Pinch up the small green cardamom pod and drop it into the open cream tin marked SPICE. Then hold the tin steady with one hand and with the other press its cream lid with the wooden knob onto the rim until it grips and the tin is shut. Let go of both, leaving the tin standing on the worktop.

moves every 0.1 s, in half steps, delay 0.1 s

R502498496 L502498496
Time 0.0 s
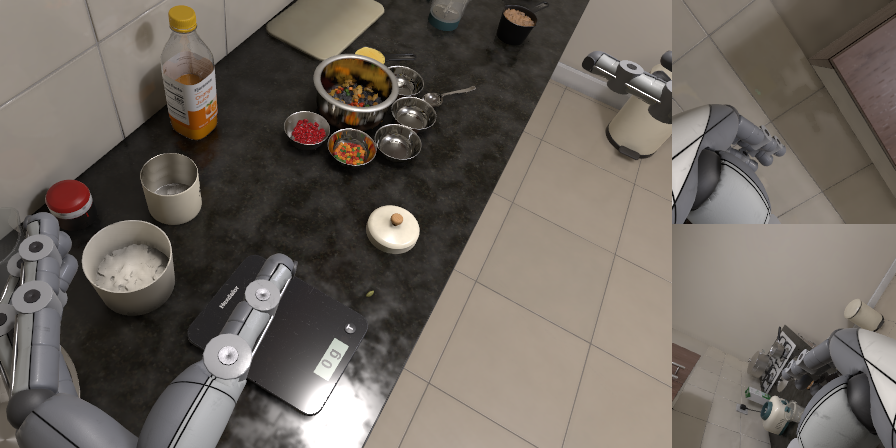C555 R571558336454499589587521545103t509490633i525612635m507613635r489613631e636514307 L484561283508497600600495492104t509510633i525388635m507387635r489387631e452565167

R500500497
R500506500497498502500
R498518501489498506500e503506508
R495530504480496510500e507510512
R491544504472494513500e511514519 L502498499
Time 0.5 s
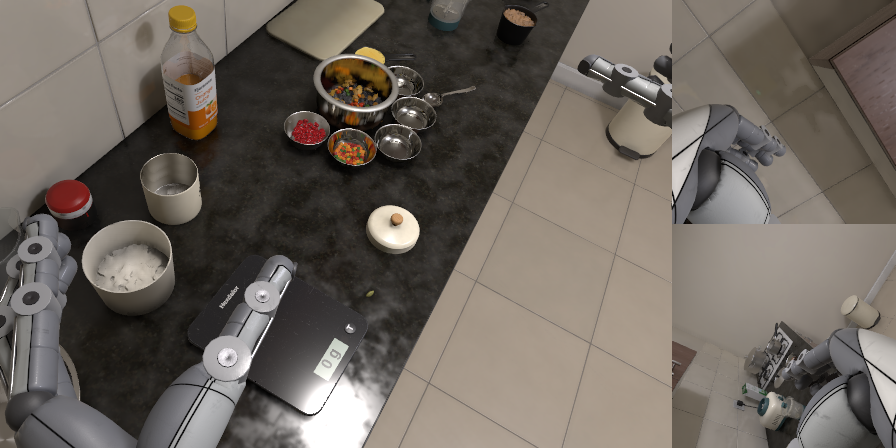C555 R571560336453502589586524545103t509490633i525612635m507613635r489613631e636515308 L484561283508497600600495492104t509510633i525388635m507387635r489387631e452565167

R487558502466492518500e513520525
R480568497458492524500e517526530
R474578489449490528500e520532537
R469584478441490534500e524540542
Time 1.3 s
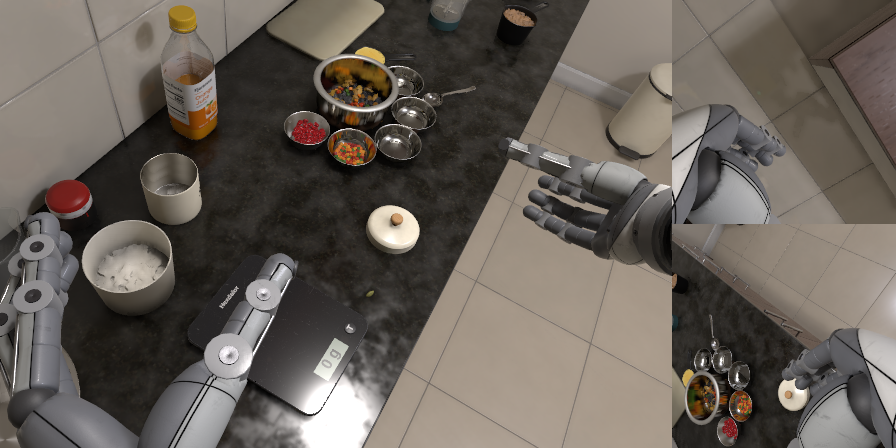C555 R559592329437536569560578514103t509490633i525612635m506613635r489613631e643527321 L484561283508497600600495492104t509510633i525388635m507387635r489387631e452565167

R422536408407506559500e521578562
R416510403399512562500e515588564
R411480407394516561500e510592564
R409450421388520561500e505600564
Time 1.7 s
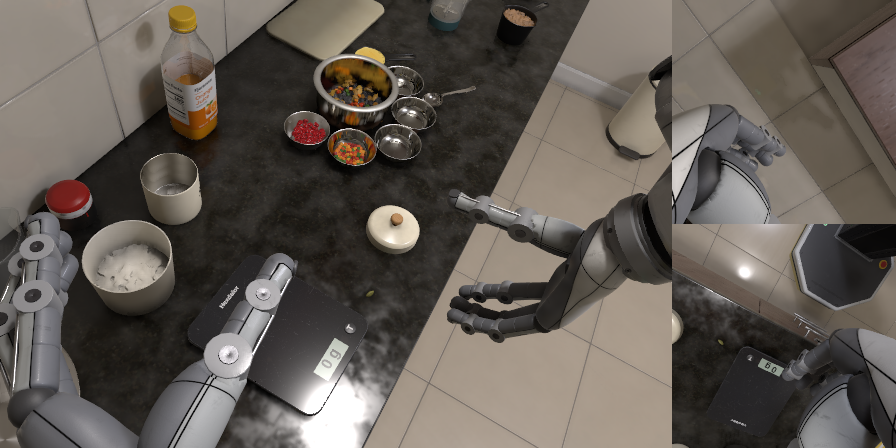C555 R542601310424545546523585454103t509490633i525612635m506613635r489613631e647540331 L484561283508497600600495492104t509510633i525388635m507387635r489387631e452565167

R409424441384526561500e498608564
R411404471381532558500e489612563
R418394504379536552500e481612559
R423396540377538549500e474616552
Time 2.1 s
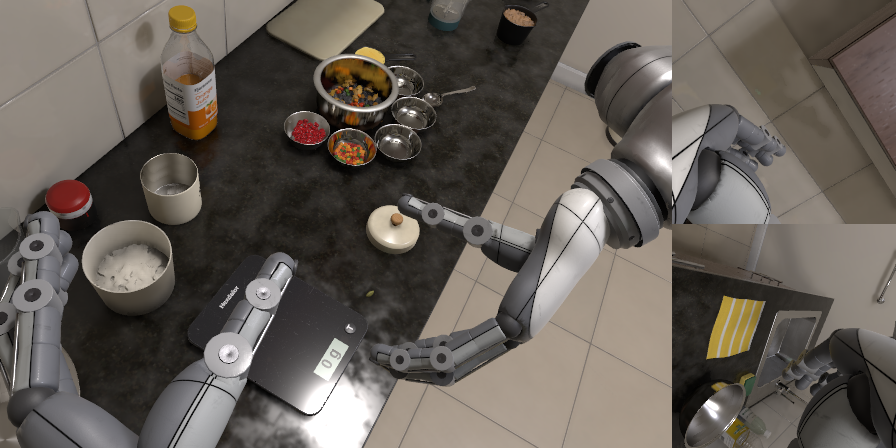C555 R523586297413541526482523404103t509490633i525612635m506613635r489613631e647558343 L484561283508497600600495492104t509510633i525388635m507387635r489387631e452564167

R431408568377542542500
R442434590372542532500
R451462599370542526500e457608537
R457496607373542520500e454600529
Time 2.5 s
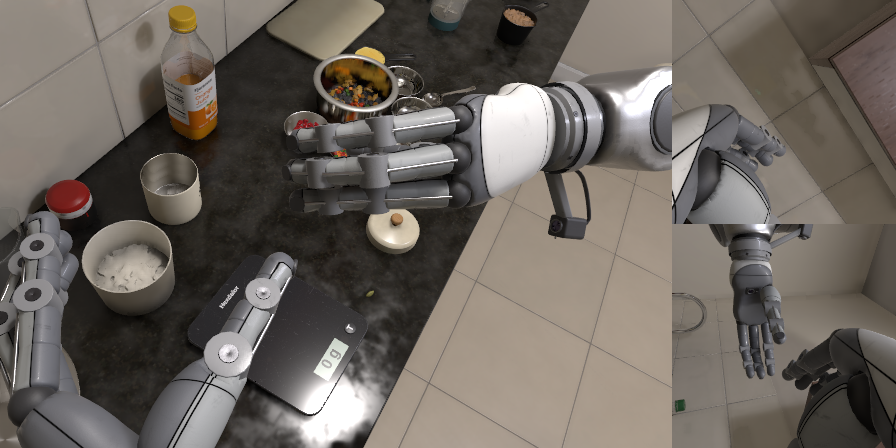C555 R508567310409538517461434435103t509490633i525612635m506613635r489613631e641578351 L484561283508497600600495492104t509510633i525388635m507387635r489387631e452564167

R462524610378542516500e451592524
R465556608384542511500e450590517
R470580597392542505500e447580512
R476600582403544500500e447574509
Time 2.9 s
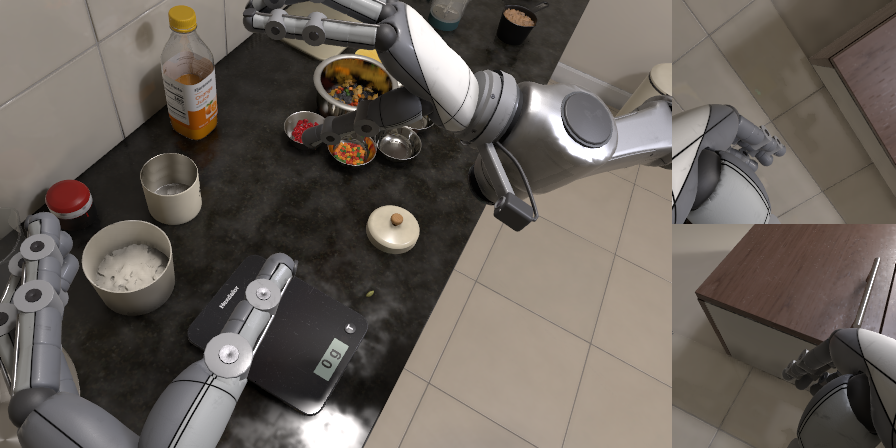C555 R499572333409541507462411524103t509490633i525612635m506613635r489613631e633596356 L484561283508497600600495492104t509510633i525388635m507387635r489387631e452565167

R482614566412544495500e445566506
R487620547422542493500e447562502
R493618530432540488500e448554501
R498614517442536486500e452548499
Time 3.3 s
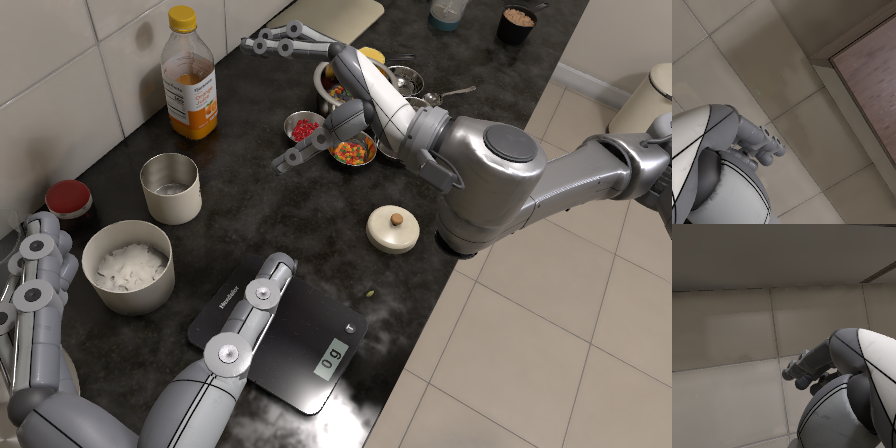C555 R494595348412547504476449582103t509490633i525612635m506613635r489613631e623610356 L484561283508497600600495492104t509510633i525388635m507387635r489387631e452564167

R504604505452532486500e455542496
R508590497461530484500e460536497
R508578491466526485500e462530496
R507562490476520488500e468522497
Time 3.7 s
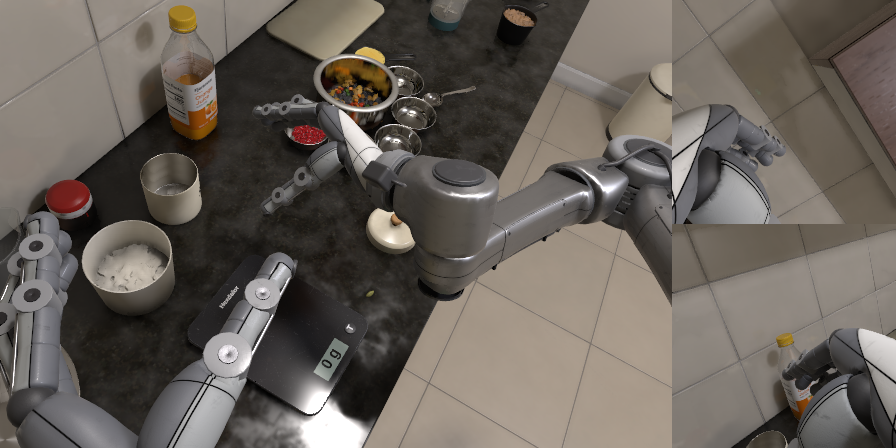C555 R494618351418557504494485599103t509490633i525612635m506613635r489613631e615619356 L484561283508497600600495492104t509510633i525388635m507387635r489387631e452564167

R507546490483516490500e476516498
R506530491488510491500
R504514492494506495500
hold
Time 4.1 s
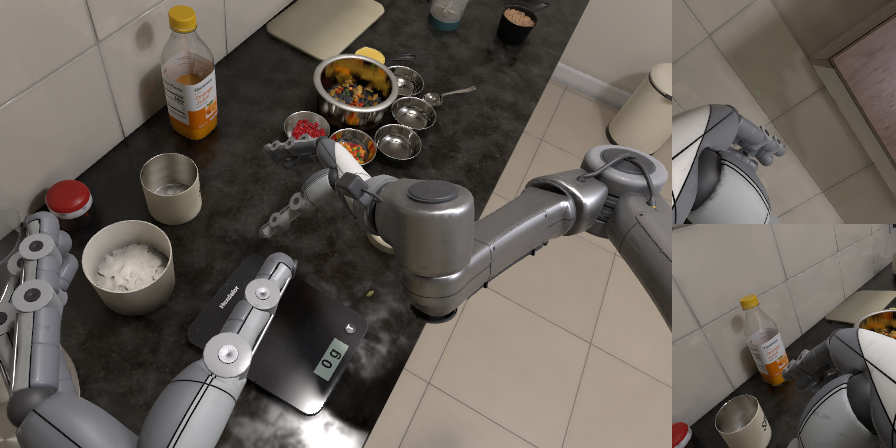C555 R496629349423563504505499600103t509490633i525612635m506613635r489613631e611623355 L484561283508497600600495492104t509510633i525388635m507387635r489387631e452564167

hold
R500498497
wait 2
R501496494
hold
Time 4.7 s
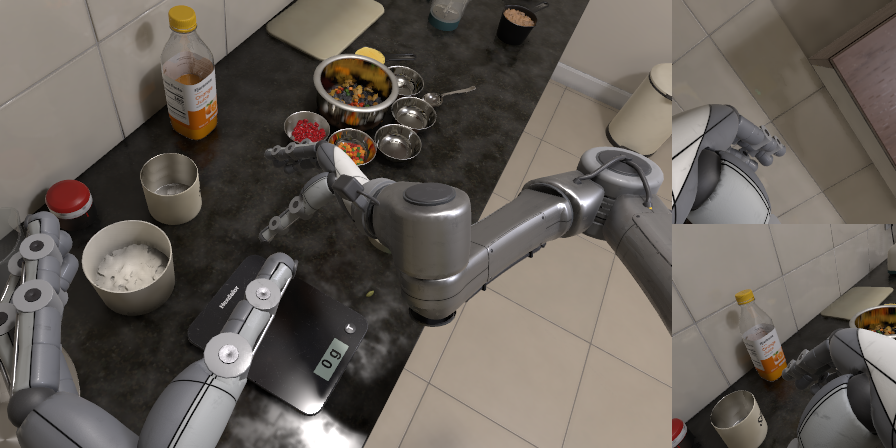C555 R496630349423564505506500600103t509490633i525612635m506613635r489613631e610623355 L484561283508497600600495492104t509510633i525388635m507387635r489387631e452564167

hold
R500500500
R490510517
R480522537501500502500
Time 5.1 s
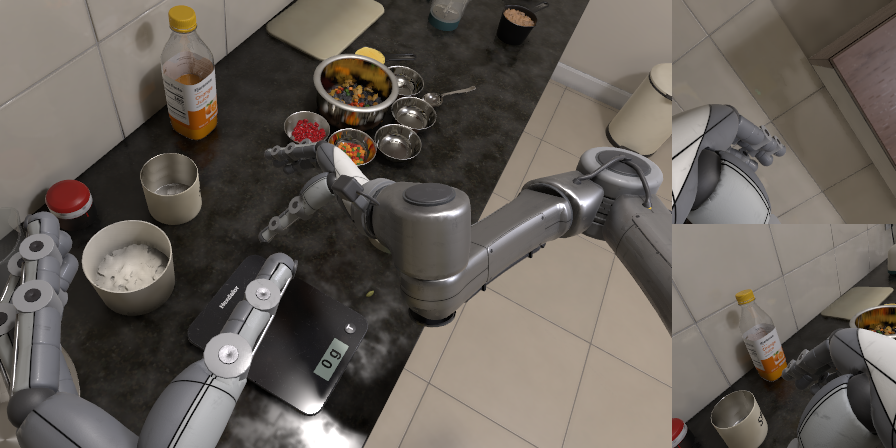C555 R496630349423564505506500600103t509490633i525612635m506613635r489613631e610624355 L484561283508497600600495492104t509510633i525388635m507387635r489387631e452564167

R473530557501500504500
R471534569501500504500e502510496
R468536578501500504500e498508497
R467536579502500506500e492514496
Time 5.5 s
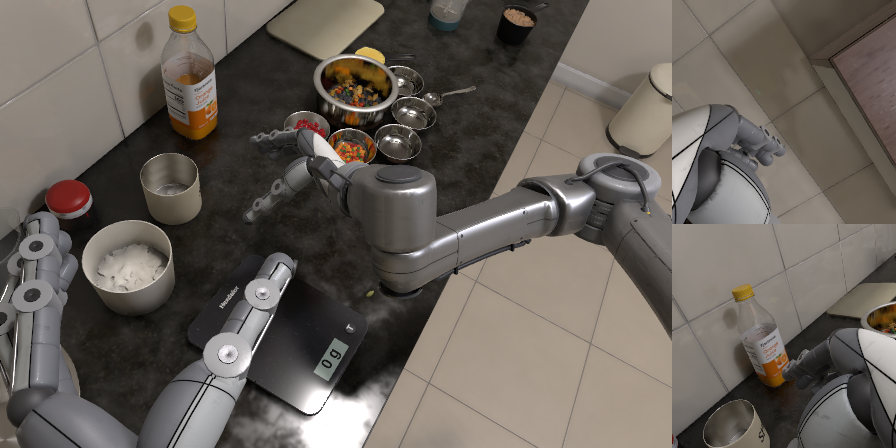C555 R489637362422563505506500600103t509490633i525612635m506613635r489613631e611626354 L484561283508497600600495492104t509510633i525388635m507387635r489387631e452564167

R463542567502500506500e481526491
R463548550501500504500e472532489
R464546529501502504500e468534487
R470540513
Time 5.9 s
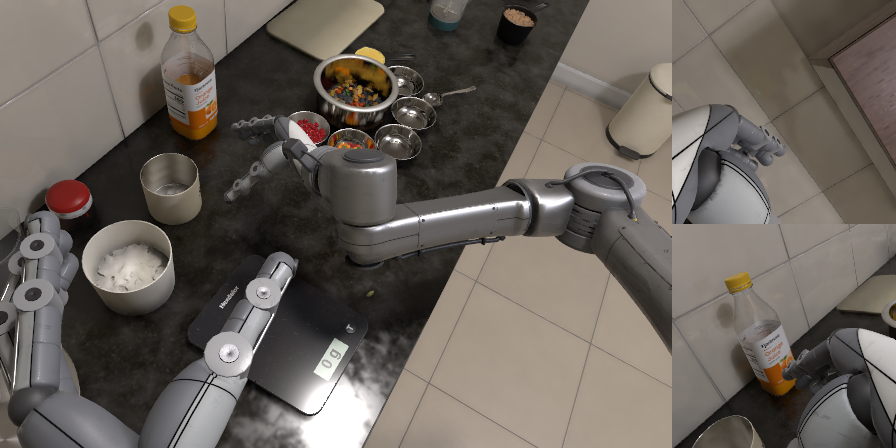C555 R481647376420560504505500600103t509490633i525612635m506613635r489613631e608629353 L484561283508497600600495492104t509510633i525388635m507387635r489387631e452564167

R482524503
R494508499
hold
hold
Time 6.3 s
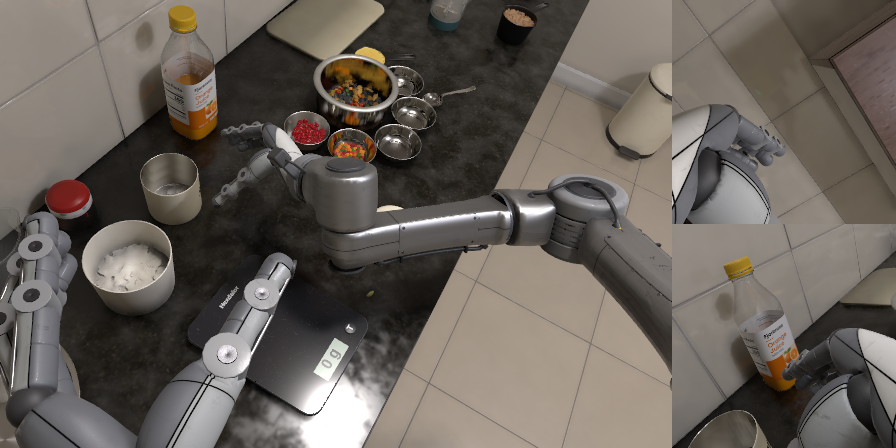C555 R477651377420560505506500600103t509490633i525612635m506613635r489613631e604634351 L484561283508497600600495492104t509510633i525388635m507387635r489387631e452564167

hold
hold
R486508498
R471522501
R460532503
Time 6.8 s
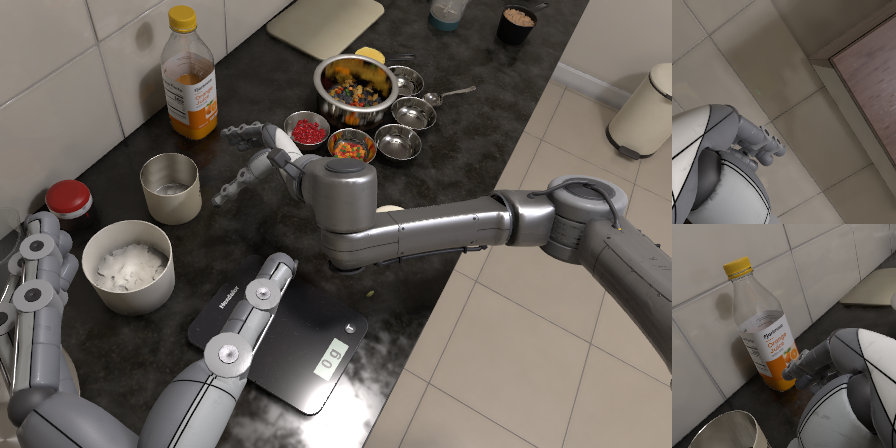C555 R476652377420559505506500600103t509490633i525612635m506613635r489613631e603634350 L484561283508497600600495492104t509510633i525388635m507387635r489387631e452564167

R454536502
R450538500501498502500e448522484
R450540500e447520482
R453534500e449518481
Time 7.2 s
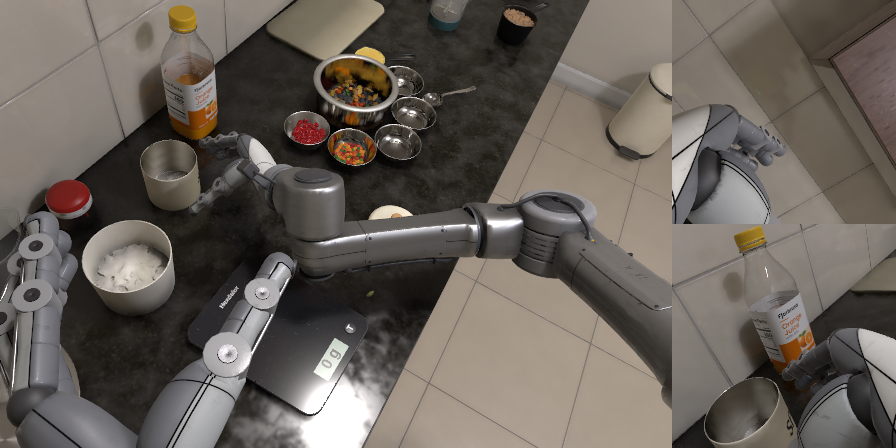C555 R467660378420559505506500600103t509490633i525612635m506613635r489613631e594639347 L484561283508497600600495492104t509510633i525388635m507387635r489387631e452564167

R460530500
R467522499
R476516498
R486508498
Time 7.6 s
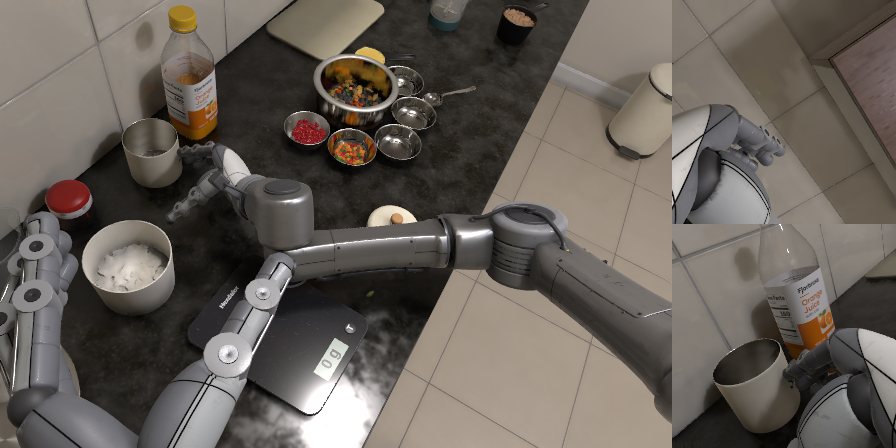C555 R458667378419559504505500600103t509490633i525613635m506613635r489613631e585642344 L484561283508497600600495492104t509510633i525388635m507387635r489387631e452564167

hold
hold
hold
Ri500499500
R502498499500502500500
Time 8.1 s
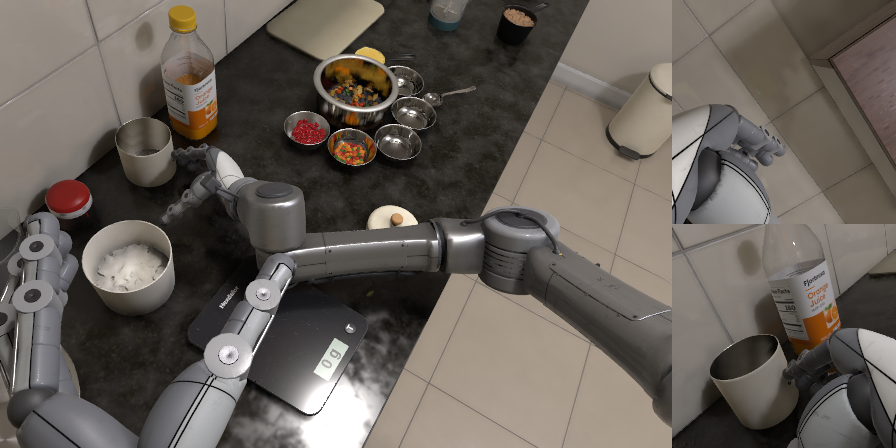C555 R456669378419559505506500600103t509490633i525613635m506613635r489613631e583643343 L484561283508497600600495492104t509510633i525388635m507387635r489387631e452564167

R506498508500510500500
R510496517500516500500
R503496525500522500500i500501500
R494496532500528500500
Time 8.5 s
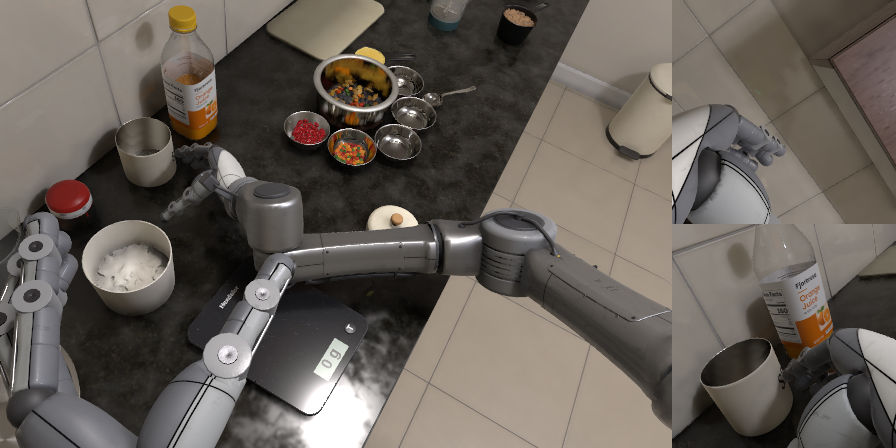C555 R457669381420559509512500599103t509490633i525612635m506613635r489613631e582644342 L484561283508497600600495492104t509510633i525388635m507387635r489387631e452564167

R480498537500532497500e429494478
R472498536500532497500e418488474
R464496532502522499500e421484474
R461498529500512500500
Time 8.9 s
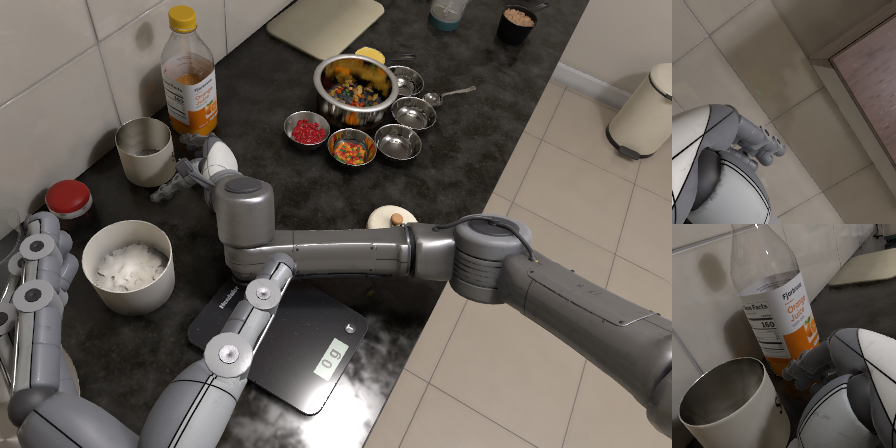C555 R453669389424560525532500595103t509490633i525613635m506613635r489613631e571643338 L484561283508497600600495492104t509510633i525388635m507387635r489387631e452564167

R463496525
R467496519
R472496513
R478496507
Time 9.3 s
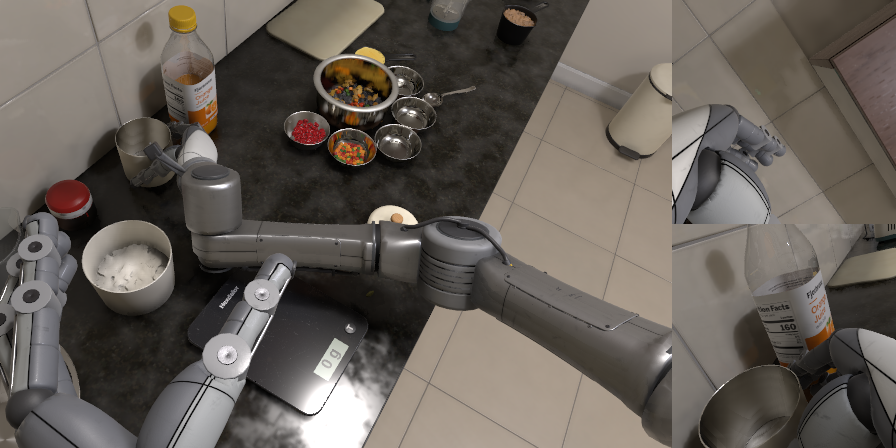C555 R445669395426560529537501593103t509490633i525613635m506613635r489613631e559640334 L484561283508497600600495492104t509510633i525388635m507387635r489387631e452564167

R488496504
R497496500
hold
hold
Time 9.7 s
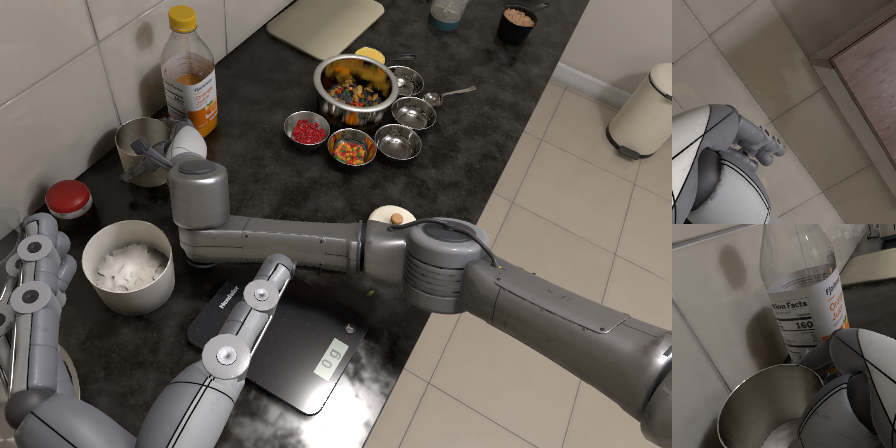C555 R442669396426560529537500593103t509490633i525613635m506613635r489613631e555638332 L484561283508497600600495492104t509510633i525388635m507387635r489387631e452564167

hold
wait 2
R503496498
hold
hold
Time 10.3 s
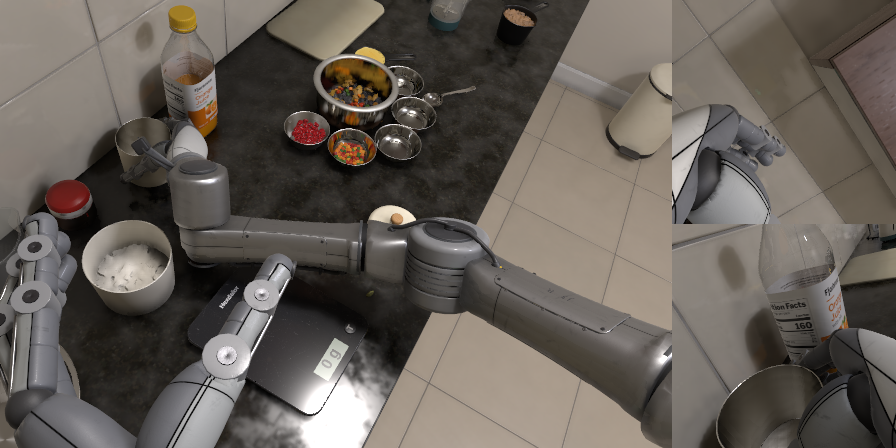C555 R442669396426560529537500593103t509490633i525613635m506613635r489613631e555639332 L484561283508497600600495492104t509510633i525388635m507387635r489387631e452564167

hold
Rt501504501i500496501m500496500r500497500
Rt501506501i500495501m500495500r500495500
Rt501506500i500495500m500495500r500495500
Rt501504500i500496500m500495500r500495500
Rt501504500i500496500m500495500r500495500
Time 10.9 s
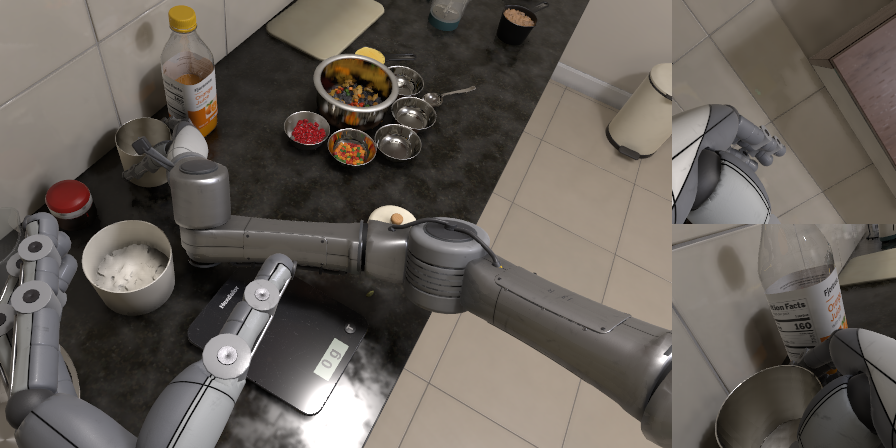C555 R442669396426560529537500593096t510496634i525607636m506608635r489609631e555639332 L484561283508497600600495492104t509510633i525388635m507387635r489387631e452564167

Rt501505500i500496500m500495500r500495500
Ri500496500m500495500r500495500
Rt500499500i500496500m500495500r500495500
Rt500498500i500496500m500495500r500495500
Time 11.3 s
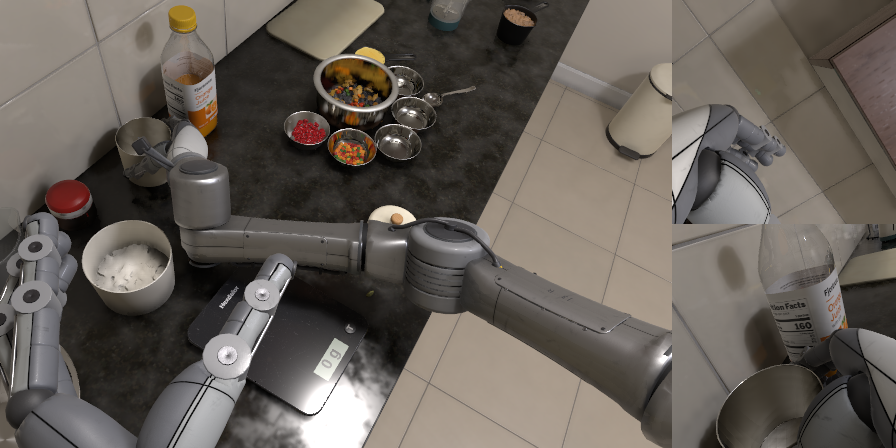C555 R442669396426560529537500593085t510500634i525602636m506602635r489603631e555639332 L484561283508497600600495492104t509510633i525388635m507387635r489387631e452564167

Ri500496500m500495500r500495500
Ri500496500m500501500r500495500
Ri500496500m500501500r500495500
Ri500496500r500495500
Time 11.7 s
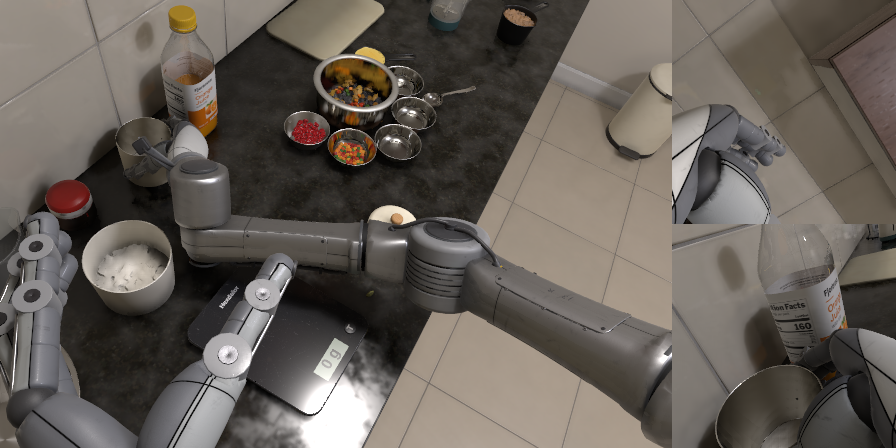C555 R442669397426560529537500593083t510498634i524597636m506599635r489596631e555639332 L484561283508497600600495492104t509510633i525388635m507387635r489387631e452564167

Rt500504501i500499500m500498500r500499500
Rt500512501i500497500m500496500r500499500
Rt501519501i500494500m500494500r500498500
R508488497500498500500t501519501i500492500
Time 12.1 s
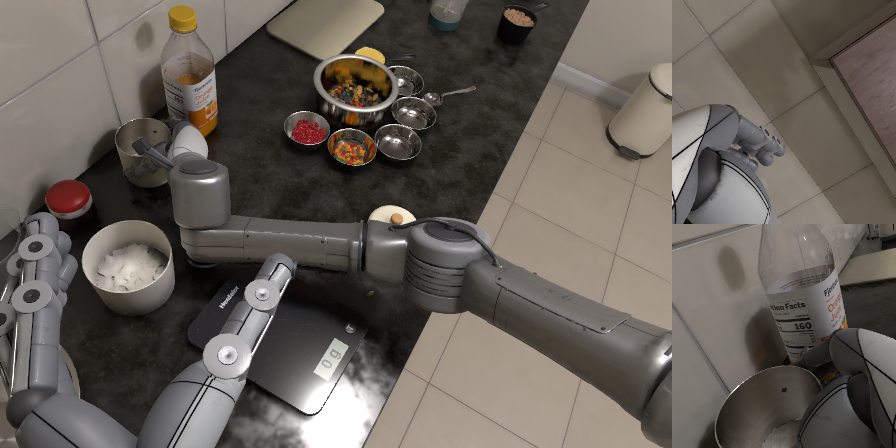C555 R442669396426560529537500593080t510500634i525596636m506597635r489595631e555639332 L484561283508497600600495492104t509510633i525388635m507387635r489387631e452564167

R517472492500492500500t500518500i500490500m500495499
R535464484500486500500t500518500e556498536
R558464474500480500500t500518500e586502546
R579472466500476500500t500518500m500495500e610506548
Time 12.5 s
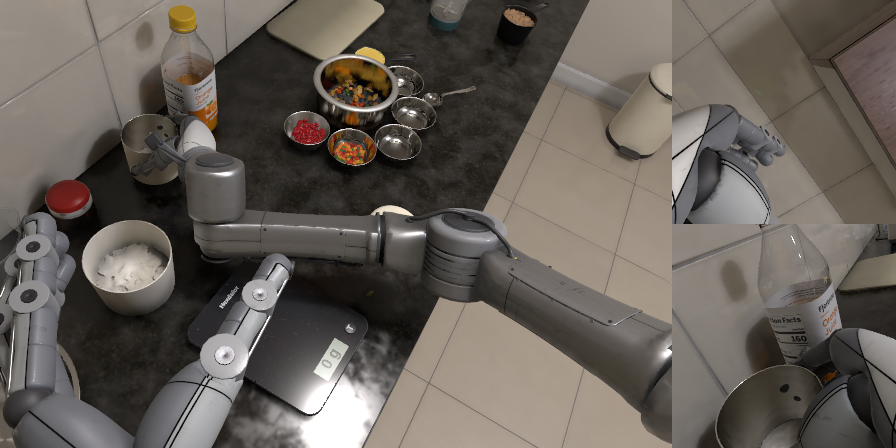C555 R447664394424560524531500595079t510501634i525595635m506597635r489595631e562639336 L484561283508497600600495492104t509510633i525388635m507387635r489387631e452564167

R593478458500472500500t500518500e625504544
R601484455500470500500t500518500e634498540
R603490454500468500500t500518501e635488532
R603496454500468500500t500518501e632480524
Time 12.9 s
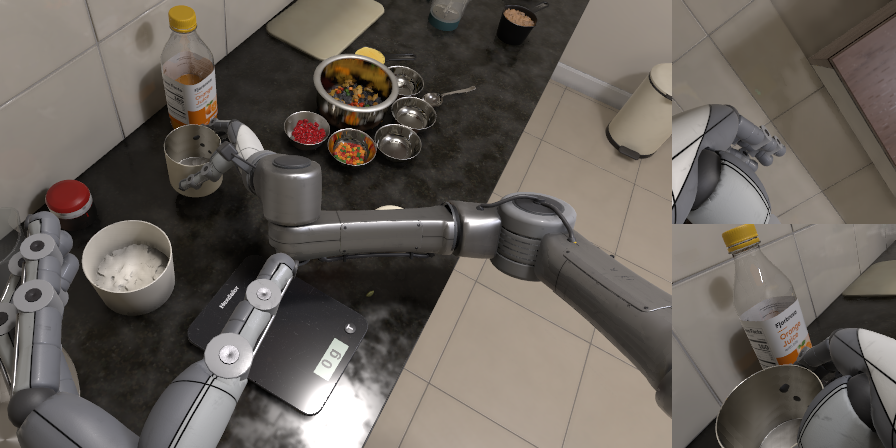C555 R466660386421560510512500599079t510501634i525595635m507597635r489595631e588639346 L484561283508497600600495492104t509510633i525388635m507387635r489387631e452564167

R603500451500468500500t500518501e632472517
R601506452500470500500t500518500e624466510
R598510455499470498500t500518500
R589516459497472500500t500518500
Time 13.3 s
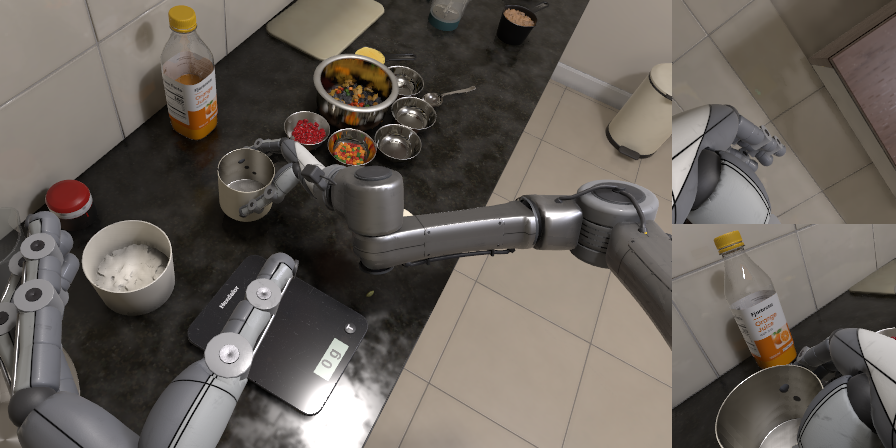C555 R488661376421560493491499600079t510501634i525595635m507597635r489595631e616634350 L484561283508497600600495492104t509510633i525388635m507387635r489387631e452564167

R574522465498476501500t500518500
R553528474500480500500t500518500
R532530483t500518501
R516522491500494500500t500518501
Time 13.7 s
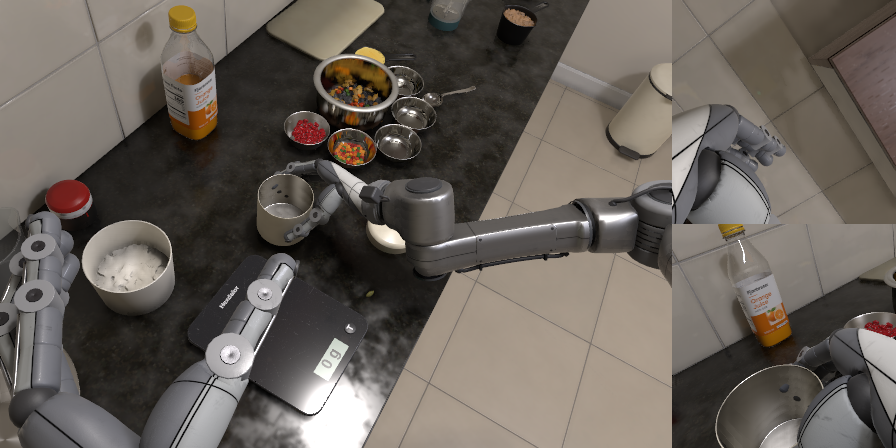C555 R501666370423560481475499597079t510501634i525595635m507597635r489595631e634630348 L484561283508497600600495492104t509510633i525388635m507387635r489387631e452564167

Rt500518501
Rt500518500
Rt499518500i499490500
Rt499518500
R503500498t500509501i499495500m500497500r500498500
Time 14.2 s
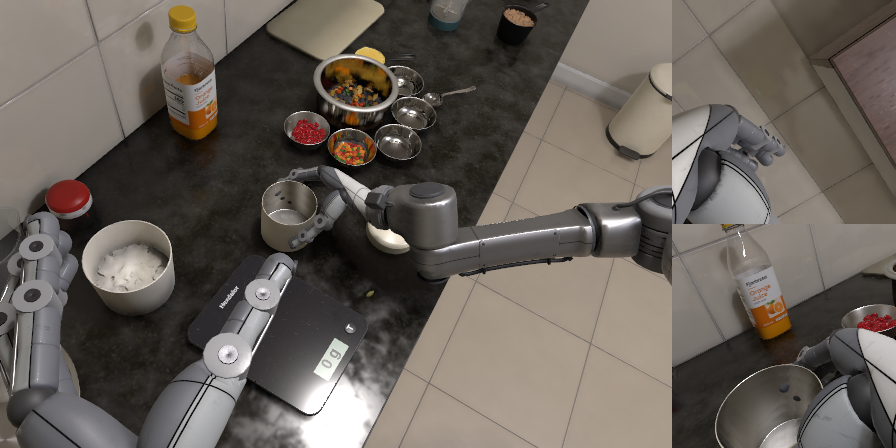C555 R502669369423560479474500597079t510501634i525595635m507597635r489595631e636631347 L484561283508497600600495492104t509510633i525388635m507387635r489387631e452564167

Rt500500501i501500500m500499500r500500501
R506498498t500499500i500501500m500501500r500501500
Rm500501500r500501500e498494504
R503498498t500499500i500501500m500501500r500501499
Ri500501500m500502500r500502500
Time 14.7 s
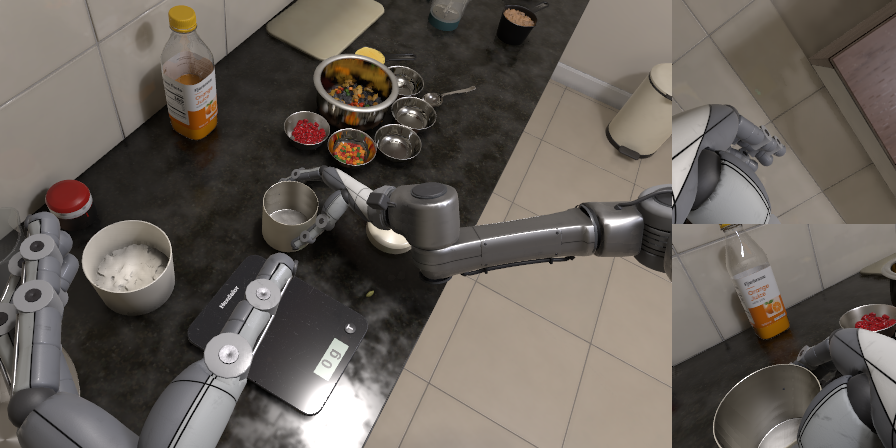C555 R503669369423560480474500597082t510499634i525597635m507598635r489596631e636630347 L484561283508497600600495492104t509510633i525388635m507387635r489387631e452564167

Rt499496500i500505500m500505500r500505500
R503498498t499493499i500511500m500510500r500511500
R510490500t499493499i500514500m500512500r500511500
R521476502r500509500
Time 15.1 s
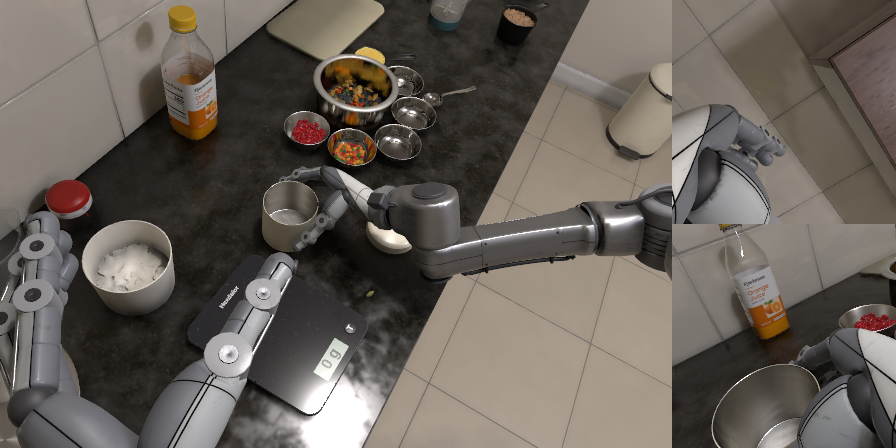C555 R504669370423560480474500597096t509493634i525606636m507606635r489604631e637630347 L484561283508497600600495492104t509510633i525388635m507387635r489387631e452564167

R530460503r500507500
R534446505
R532438506
R528434504e520428510
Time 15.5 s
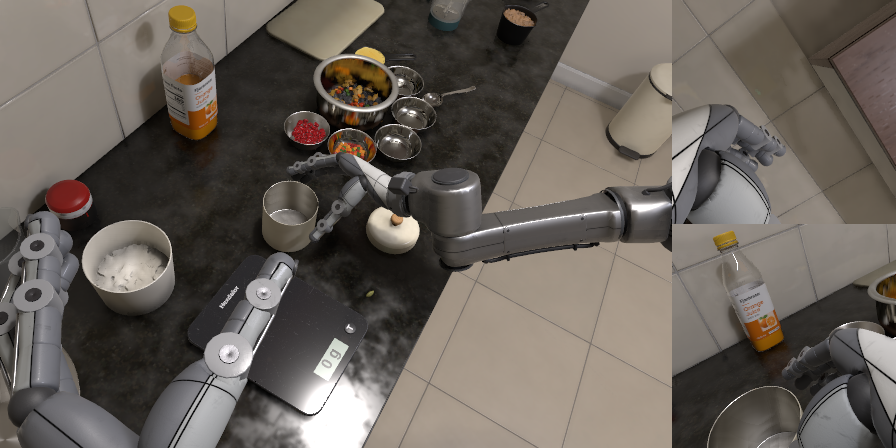C555 R510660371423560480474499597103t509490633i525612635m507612635r489613631e642622348 L484561283508497600600495492104t509510633i525388635m507387635r489387631e452564167

R521438502500500500500e514430509
R517446502
R511460502
R506478498
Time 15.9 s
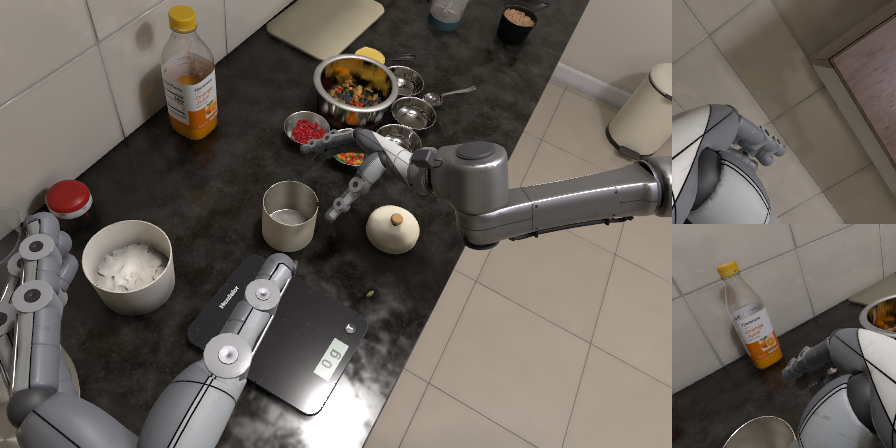C555 R514649372423560480474500597103t509490633i525612635m507612635r489613631e646608350 L484561283508497600600495492104t509510633i525388635m507387635r489387631e452564167

hold
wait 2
Ri499500500m500499500
Ri497500500m499484499r500492501
Ri494500500m498454485r499460495
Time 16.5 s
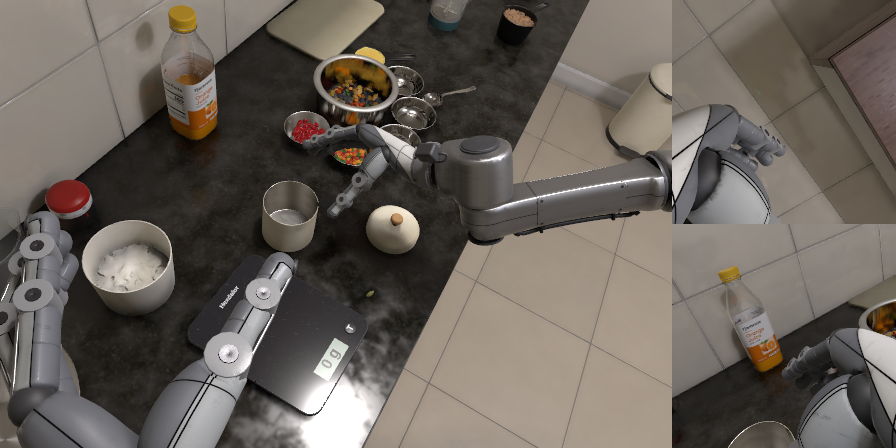C555 R514647372423560480474500597103t509490633i525612635m507611635r489613631e647605350 L484561283508497600600495492104t509510633i525388635m507387635r489387631e452564167

Ri493500500m499440459r499438471
Ri494499500m501457452r500443446
Ri497499500m501481466r499471451
Rr501492473
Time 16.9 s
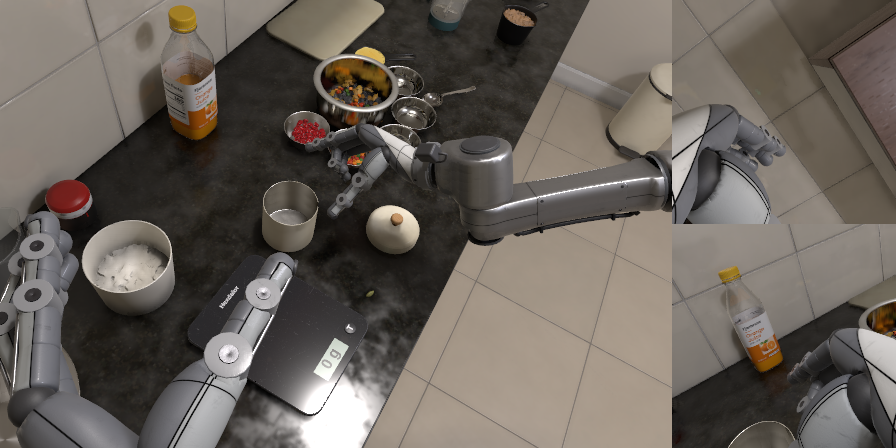C555 R514647372423560480474500597074t509490633i517612635m506550592r487545591e647605350 L484561283508497600600495492104t509510633i525388635m507387635r489387631e452564167

Rm500498493r502499492
Rm501499494r501500494
R499502498500500497500t501505501i500497501
R498510501502498493500t501509501i499493501
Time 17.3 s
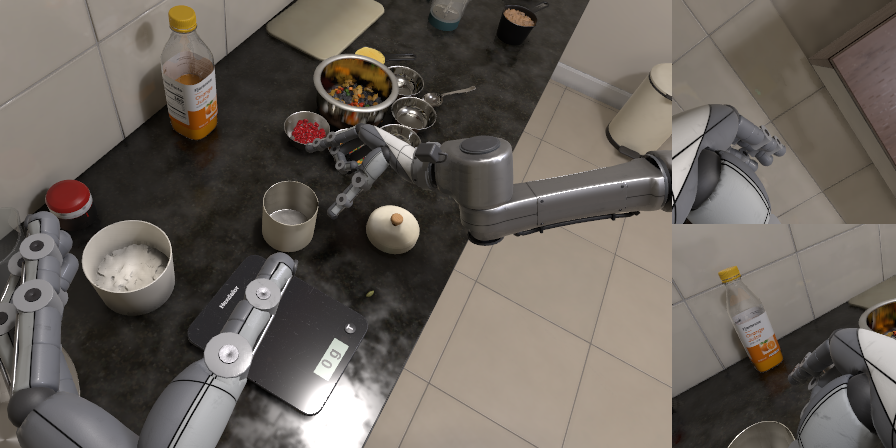C555 R514647372423560480474500597072t509490633i517612634m507547581r489543573e647605350 L484561283508497600600495492104t509510633i525388635m507387635r489387631e452564167

R500514497504498489500t502511501i500490501
R506514491505498486500t502510500i500490500
R514510482506496485500t501509499i500490499
R519506476505496484500t502509496i500490496
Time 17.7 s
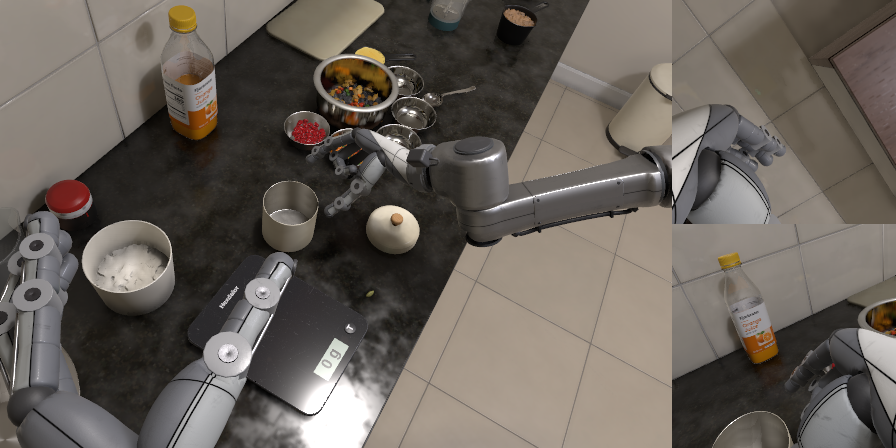C555 R515651372428567480473499596053t511503634i516599636m507547580r489543572e645604351 L484561283508497600600495492104t509510633i525388635m507387635r489387631e452564167

R521502472507496482500t502509493i500490493
R522500469507496480500t503510490i500490490
R522500466507496480500t502510492i500490492
R522500466507496480500t502510495i500490495
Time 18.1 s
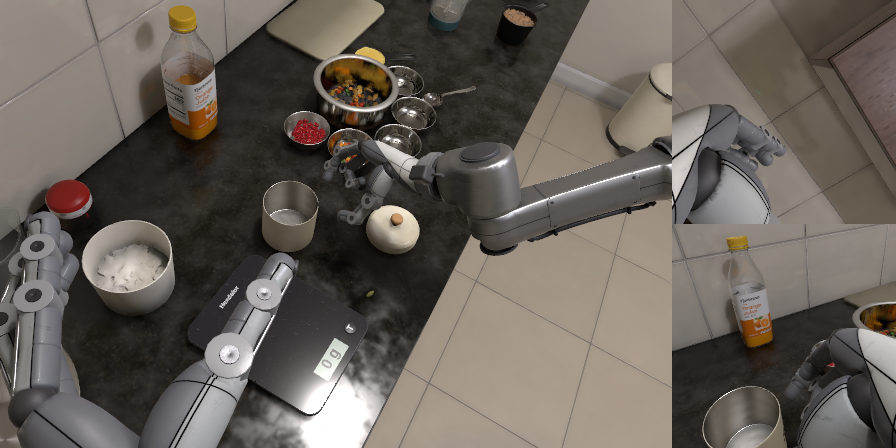C555 R519652366438577482470498595033t514516626i516585627m507547580r489543572e645596351 L484561283508497600600495492104t509510633i525388635m507387635r489387631e452564167

R523500468507494480500t501508498i501490498
R523498468507494480500
R524500465506494478500i501495500
R522500466506496478500t501503500i501495500
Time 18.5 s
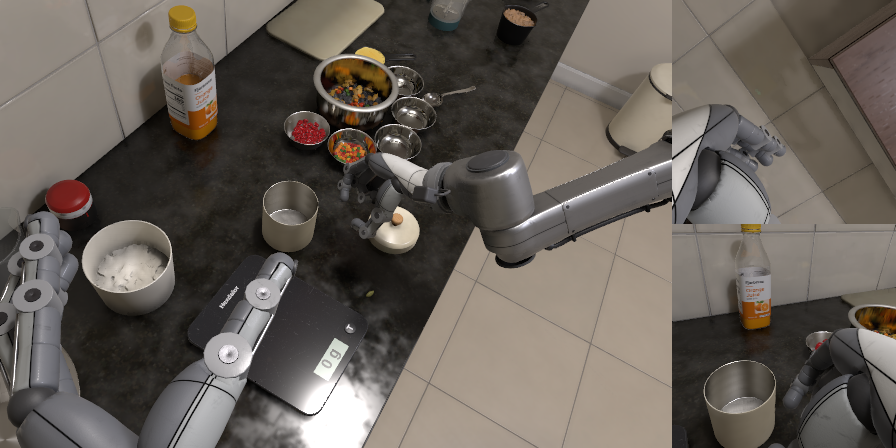C555 R525653360451586485466497594019t515525622i517574623m507547580r489543572e645590351 L484561283508497600600495492104t509510633i525388635m507387635r489387631e452564167

R522502466507496480500t501504500
R522502466507494480500t501504500
R522504466507494480500t500502500i499500500
R522504466507496480500t500503499i500496499r500500499
